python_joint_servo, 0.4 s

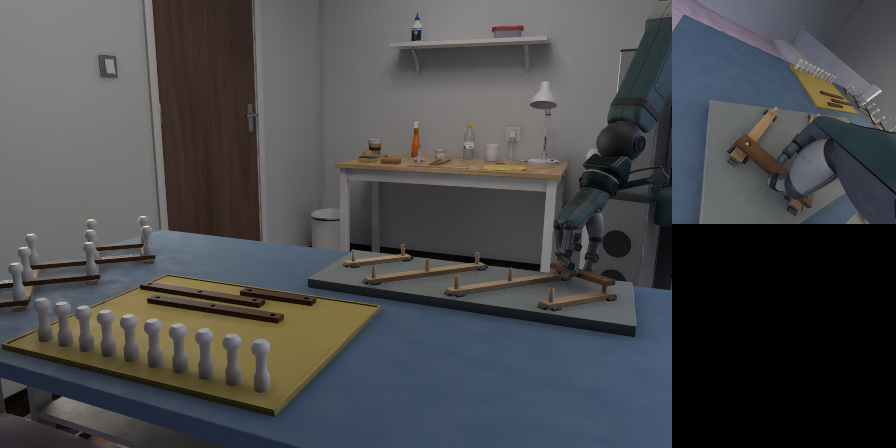R joints 103 23 127 -5 13, -27 -479 833, 13 -1 -99, -39 -92 -4, 8, tips 16 30 124, 16 62 125, 7 44 66. Torso joints 549. Base. Camera 388 -1433 1127, -72 66 -22, 68 73 -1
arm.servo_j([1.796, 0.399, 2.218, -0.089, 0.223])
arm.gripper.move(0.008)
arm.move_thumb(0.016, 0.030, 0.124)
arm.move_index(0.016, 0.062, 0.125)
arm.move_middle(0.007, 0.044, 0.066)
torso.move(0.549)
base.move(0.000, 0.000, 0.000)

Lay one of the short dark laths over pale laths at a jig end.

arm.servo_j([1.793, 0.417, 2.217, -0.105, 0.226])
arm.gripper.move(0.000)
arm.move_thumb(0.015, 0.035, 0.123)
arm.move_index(0.016, 0.059, 0.124)
